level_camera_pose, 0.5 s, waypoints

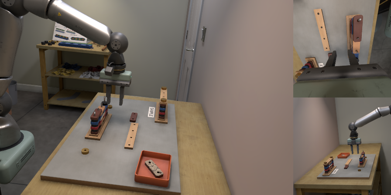R -92 375 856, 0 100 0, -100 0 8, 37. Base. Camera 501, 3 38 93, 100 -8 0
R477594464500600500400500508037 B500500500

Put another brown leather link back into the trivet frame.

R495608483500600500400500508037
